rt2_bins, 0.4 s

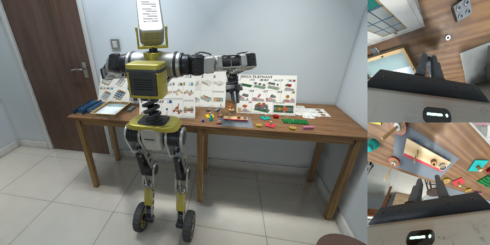R 402 -435 137, -29 -19 -94, 67 -74 -6, 32. L 524 389 67, 0 0 -100, -48 -88 0, 13. Base. Camera -993 -405 643, 87 22 -44, 23 -97 -3

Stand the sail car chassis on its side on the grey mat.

0 147 107 114 113 142 34 182 128 128 128 128 128 128 255 128 128 128
